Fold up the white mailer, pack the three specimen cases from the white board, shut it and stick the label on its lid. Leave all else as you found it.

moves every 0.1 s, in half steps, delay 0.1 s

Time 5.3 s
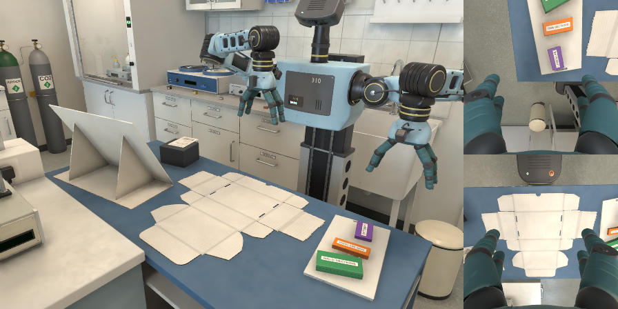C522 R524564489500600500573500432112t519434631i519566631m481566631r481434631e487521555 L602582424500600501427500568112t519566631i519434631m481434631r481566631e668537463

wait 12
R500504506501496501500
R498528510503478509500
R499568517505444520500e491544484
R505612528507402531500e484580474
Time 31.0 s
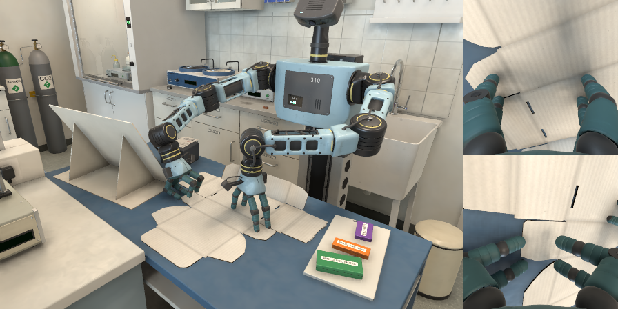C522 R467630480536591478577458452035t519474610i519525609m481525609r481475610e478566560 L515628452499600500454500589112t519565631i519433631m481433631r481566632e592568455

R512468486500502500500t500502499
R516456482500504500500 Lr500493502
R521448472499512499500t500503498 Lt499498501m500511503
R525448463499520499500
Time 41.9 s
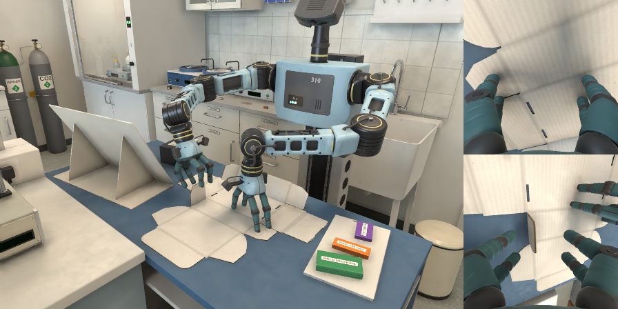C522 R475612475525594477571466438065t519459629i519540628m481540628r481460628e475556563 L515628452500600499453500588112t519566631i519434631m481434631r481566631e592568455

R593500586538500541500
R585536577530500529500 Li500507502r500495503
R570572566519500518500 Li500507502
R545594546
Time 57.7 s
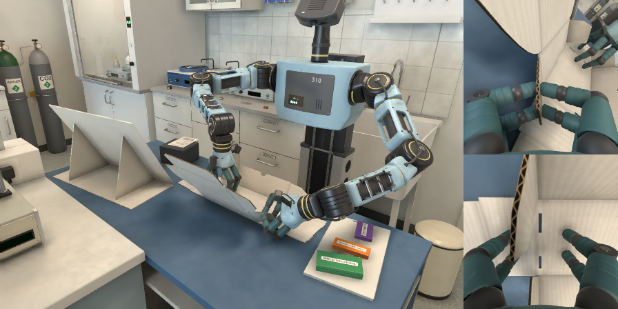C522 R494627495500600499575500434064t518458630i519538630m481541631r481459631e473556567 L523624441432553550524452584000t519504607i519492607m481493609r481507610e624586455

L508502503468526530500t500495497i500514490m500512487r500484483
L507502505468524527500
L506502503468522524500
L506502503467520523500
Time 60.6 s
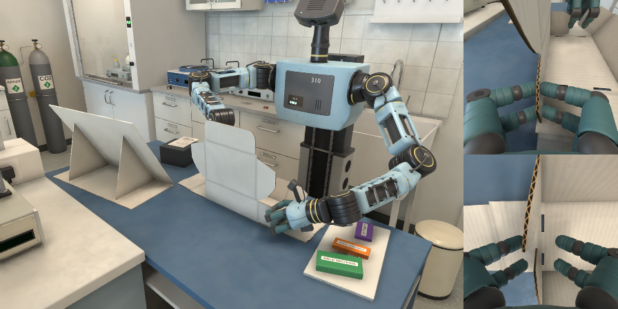C522 R494624496500600500574500433033t519475610i519524610m481524611r481476610e472554568 L526625442425545549557505582000t518505608i519492608m481493609r481507610e630591459

Ri500502500m500502500r500498500
hold
Rm500502500r500498500
Rt500499500
Rt500504499i500496499m500496499r500504499
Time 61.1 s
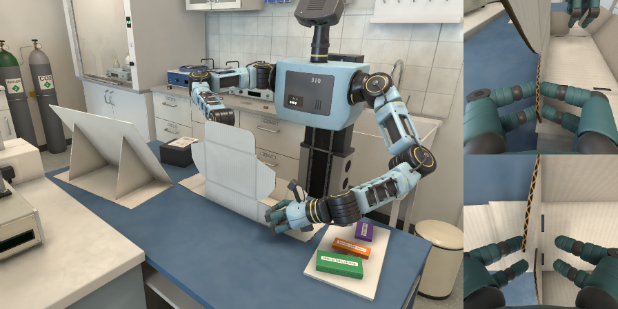C522 R494624496500600500574500433033t519476610i519525610m481525610r481475610e472554568 L526625442425545549557505582000t518505608i519492608m481493609r481507610e630591459

Lt500498501i500508497m500510488
Rt500505500i500495500m500495500r500505500
Rt500505500i500495500m500495500r500505500
Rt500505500i500495500m500495500r500505500
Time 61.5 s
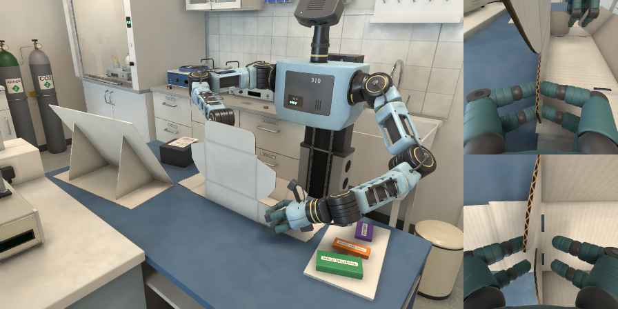C522 R494624496500600500574500433024t519480609i519520609m481520609r481480609e472554568 L526625442425545549557505582000t518505609i519492608m481493609r481506609e630591459

Rt500505500i500495500m500495500r500505500
Rt500505500i500495500m500495500r500505500
Rt500505500i500495500m500495500r500505500
Rt500505500i500495500m500495500r500505500
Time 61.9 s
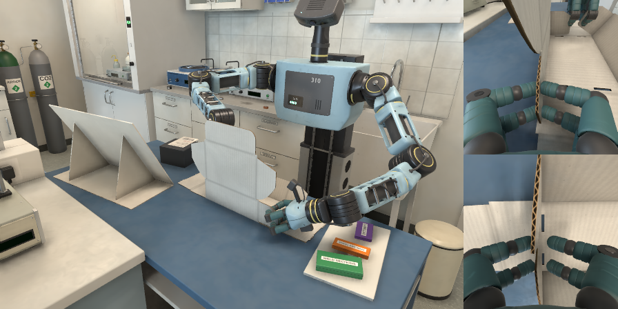C522 R494624496500600500574500433013t519486609i519515609m481515609r481485609e472554568 L526625442425545549557505582000t518505609i519492608m481493608r481506609e630591459

Rt500505500i500495500m500495500r500505500
Rt500505500i500495500m500495500r500505500
Rt500505500i500495500m500495500r500505500
Rt500501500i500497500m500495500r500505500
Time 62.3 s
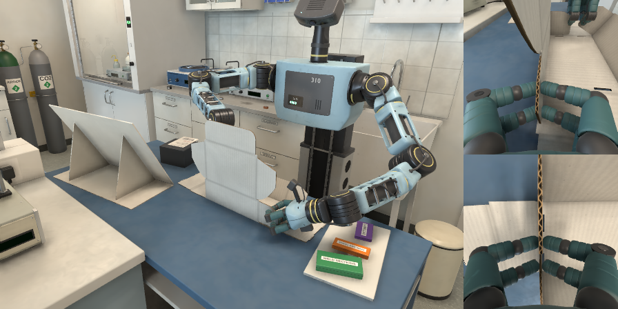C522 R494624496500600500574500433002t519492609i519509609m481509609r481490609e472554568 L526625442425545549557505582000t518505609i519492608m481493608r481506609e630591459

Rt500501498i500498498m500498498r500502498
Rt500504496i500493494m500494494r500506494
Rt500507494i500489491m500490491r500510491
R500498503t500507494i500489491m500490491r500511491 L498500504
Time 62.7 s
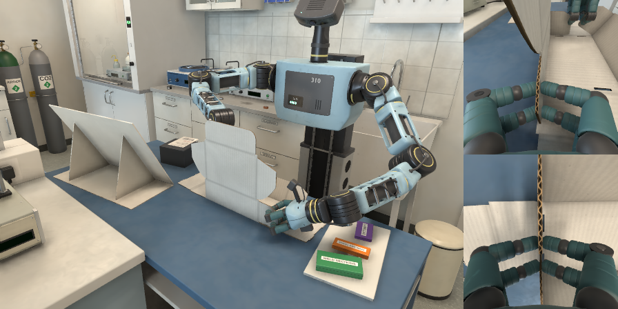C522 R494624496500600500574500433000t519493609i519508609m481507609r481493609e472554568 L526625442425545549557505582000t519505609i519492608m481493608r481506609e630591459

R491498511t500507495i500490492r500510492 L491500514
R479496522 L481500523
R471498530m500491493 L473500533t500497499i500508499m500510490r500486483e490500498
R468500530 L472498534496498498500
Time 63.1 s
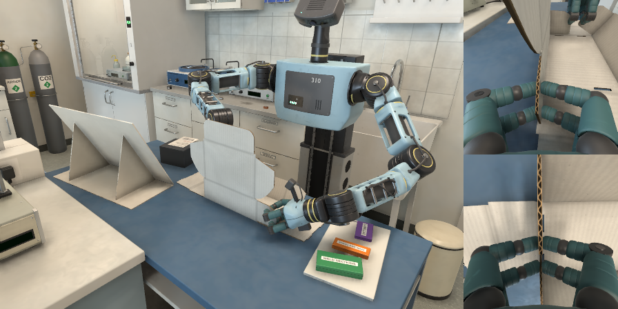C522 R492624498500600500574500433000t519494608i519507608m481507608r481493608e472554570 L524625444425545549557505582000t519505609i519492608m481493608r481506609e629591459

R471514519 L478498526
R476530503 Li500509496
R483544494
R486554491e508518482 L498502504499500499500
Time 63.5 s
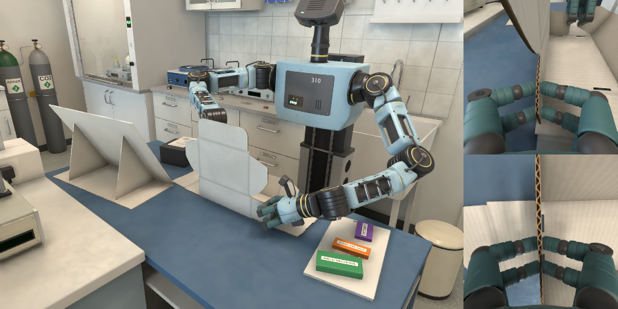C522 R488625500500600499574500433000t519494607i519507607m481506607r481493607e471555574 L521624447425545548556505583000t519505609i519491609m481493608r481506609e628592459

R488560492 L496504501
R492560497
R497548503
hold
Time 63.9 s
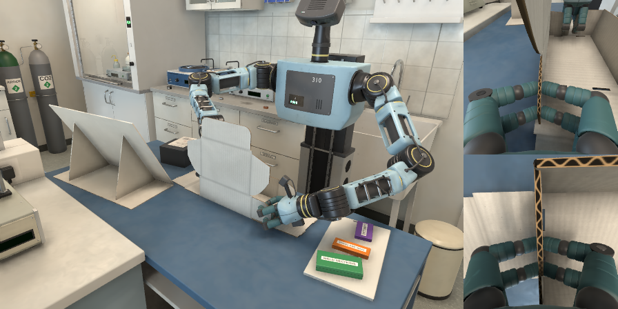C522 R486631498500600499574500433000t519494607i519507607m481506604r481494604e472557572 L521625447425545548556505583000t519506609i519493609m481493608r481506608e628592459

Rm500492498r500508498
hold
hold
Lt500498499i500504498m500505496r500492493
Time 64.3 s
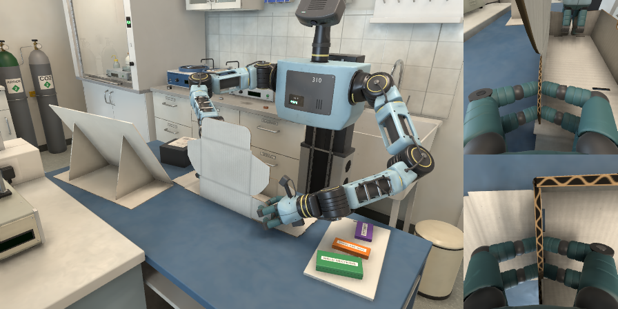C522 R486631498499600498574500433000t519494607i519507607m481506603r481494603e472557572 L521625448425545548556505583000t519506609i519492609m481493608r481506608e628592459

Lt500499500i500499500m500501500r500501500
Lt500502500i500498500m500498500r500502500
Lt500504500i500496500m500496500r500504500
Lt500512500i500490500m500490500r500510500
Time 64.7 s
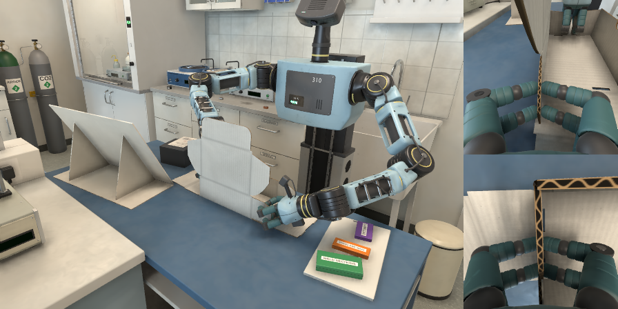C522 R486631498499600498574500433000t519494607i519507607m481506603r481494603e472557572 L521625447425546548556505583001t519507609i519490609m481491609r481508609e628592459

Lt500520499i500483500m500482501r500518500
Lt500515500i500487500m500487501r500514500
Lt500507500m500493500r500509500
Li500498500m500498500r500503500
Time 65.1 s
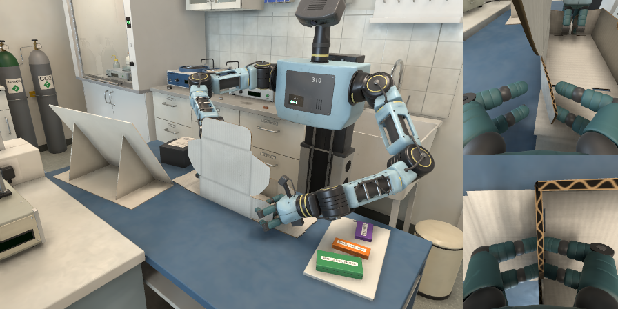C522 R486631498499600498574500433000t519494607i519507607m481506603r481494603e472557572 L521625448425546548556505583033t519525609i519476609m481476610r481523609e628591459

hold
R501520507 L510492493
R501512507 L530480480
R501502507 L551466467
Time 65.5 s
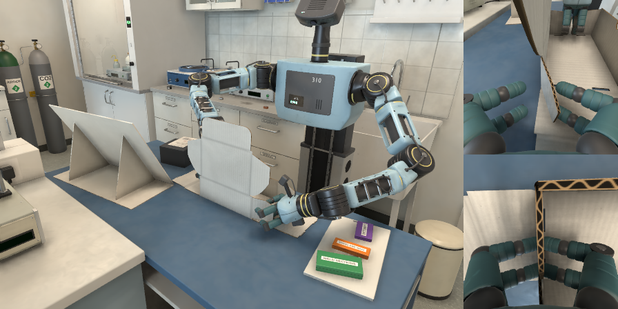C522 R486631498499600499574500433000t519494607i519507607m481506603r481494603e472557572 L522624447425546548556505583034t519525609i519475609m481475609r481525609e628591459

R501494507 L564458460
R501492507 L562462467491512505500
R500494506m500491495 L546474482477528513500
Rm500490494r500509494 L528486498462544521500
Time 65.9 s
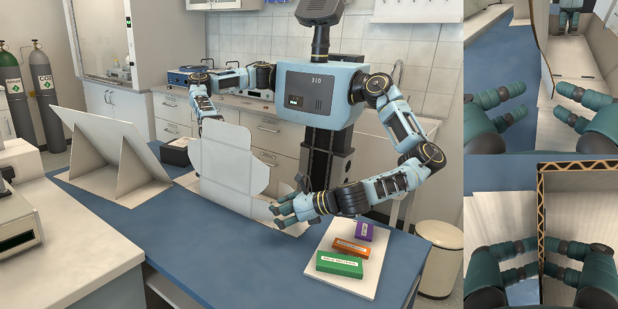C522 R486630499500600500574500433000t519494608i519507607m481507607r481494606e471557572 L531619441426546548558508581034t519525609i519475609m481475609r481525609e635588458

L518494508455554525500
L515500510451560526500
L515502513449560528500
Rt500506496i500490493m500490492r500510492 L515500513449560528500
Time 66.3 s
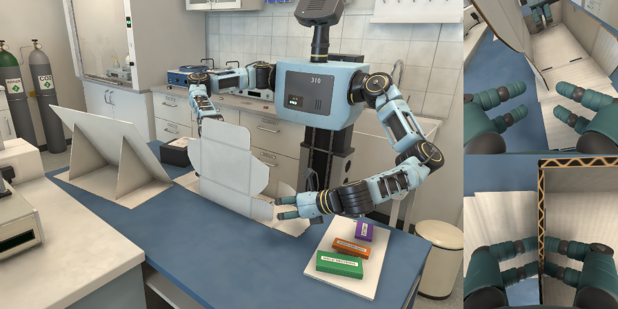C522 R486630499500600500574500433000t519494608i519507608m481507607r481494607e471556572 L534618442434550557575534557034t519525609i519475609m481475609r481525609e633587457

L514500515449560528500
L514500515449560528500
L512500513449560528500
L512500513449560528500
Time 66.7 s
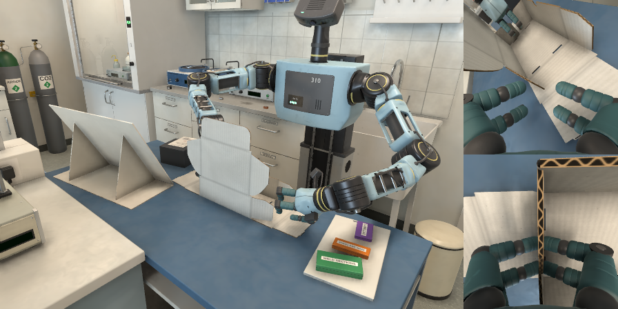C522 R486630499500600500574500433000t519494608i519507608m481507607r481494607e471556572 L537618444445557562580557518034t519525609i519475609m481475609r481525609e629586456

L511498515449560528500
L512498516449560528500e492488491
L511500517449560528500e495488491
Ri500491494m500489491r500510491 L504500519449560528500e495488491
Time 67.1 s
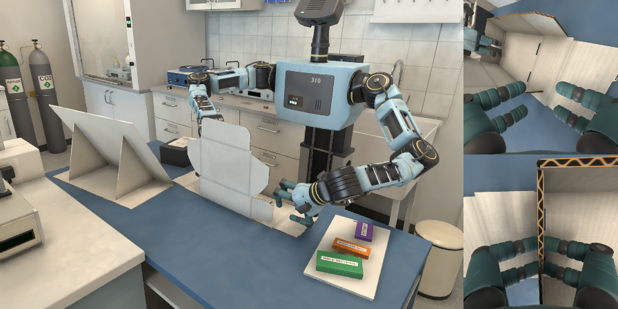C522 R486630499500600500574500433000t519494608i519507608m481507607r481494607e471556572 L539619446456567560569568476034t519525609i519475609m481475609r481525609e627585455

L492500521449560528500
L465498530459550524500
L428498537474532516500
L416498548487510507500
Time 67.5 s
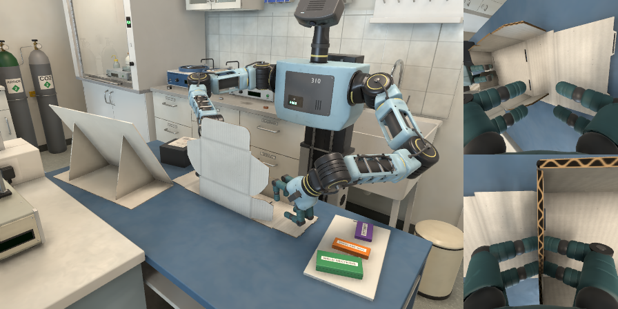C522 R486630499500600500574500433000t519494608i519507608m481507607r481494607e471557572 L537619449464575555546566440034t519525609i519475609m481475609r481525609e626583454

L435500560494488503500
Rt500505497i500491494 L462498574497472500500
L477498587499464501500
L470500588494466497500
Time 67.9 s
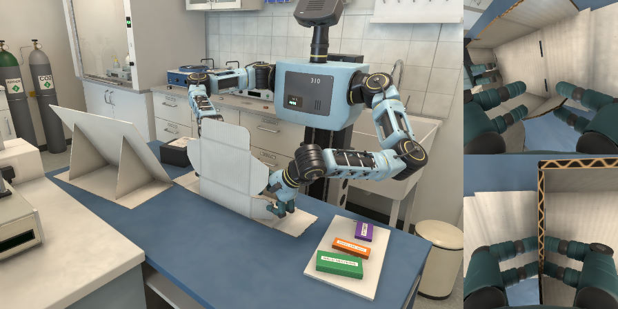C522 R486630499500600500574500433000t519494608i519507608m481507607r481494606e471557572 L526619458460577549549564440034t519525609i519475609m481475609r481525609e620585455

L453502585488470487500
R501500501 L435506568477480475500
L423510549466488463500
L427512530462494459500
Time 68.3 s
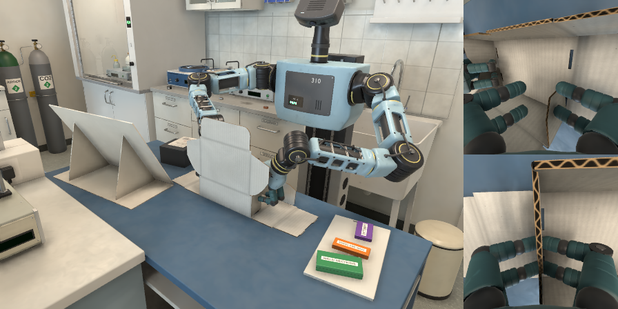C522 R486630499500600500574500433000t519494609i519507608m481507607r481494606e471557572 L519620470460584537562554444034t519525609i519475609m481475609r481525609e618588456

L440510515462498459500
L460506504470498468500r500500501
Ri500491495m500489490r500511490
L494500500489500491500
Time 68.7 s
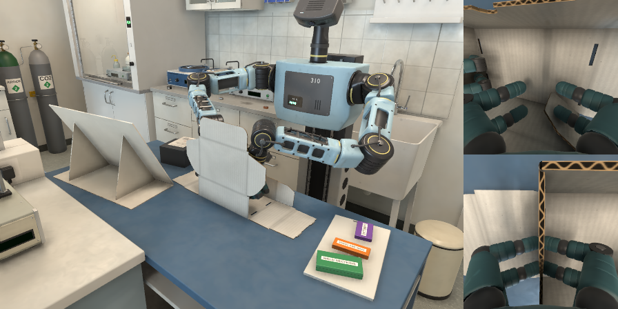C522 R486630499500600500574500433000t519494609i519507608m481507607r481494606e471557572 L510622472479596520572529437034t519525609i519475609m481475609r481525610e599583458

hold
hold
Lr500499499
hold
hold
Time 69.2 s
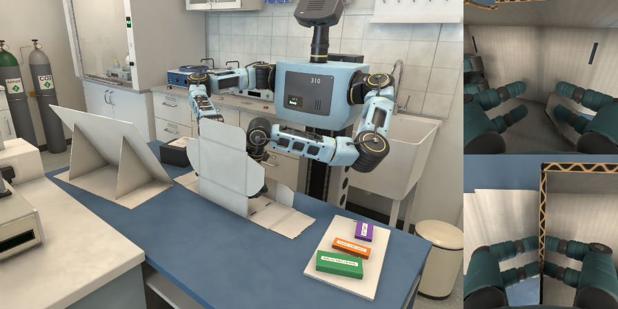C522 R486630499500600500574500433000t519493609i519507609m481507606r481494606e471557572 L509622472481597516573525436034t519525609i519475609m481475609r481525610e596581459

L501498501
L503496503r500499499
hold
L504496502
hold
Lr500499500
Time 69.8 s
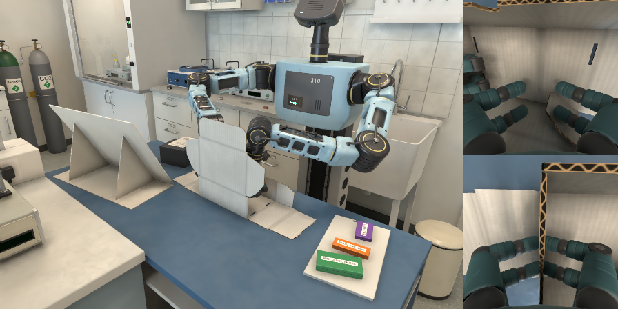C522 R486630499500600500574500433000t519493609i519507609m481507606r481494606e471557572 L510622472481597517573525436034t519525609i519475609m481475609r481525609e596581458

hold
hold
L525494501512500513500
R501502501 L550488500524500526500
R501510501 L570484490530500535500
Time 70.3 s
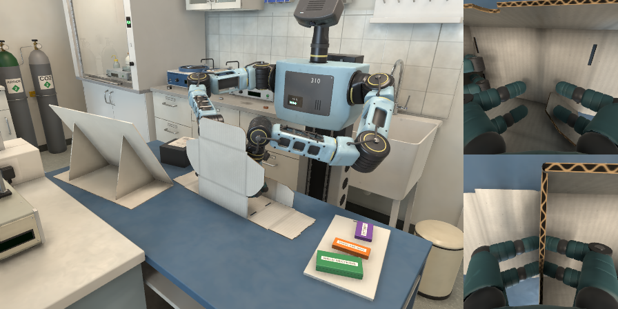C522 R486630499500600500574500433000t519493609i519507609m481507606r481494606e471557572 L510621472480596518572527436034t519525609i519475609m481475609r481525609e597582458

R503518500 L574482480530500535500
R503528500 L559484475523500528500
R501532501 L539488477518500519500r500501500
R500532503 L520490484511500512500
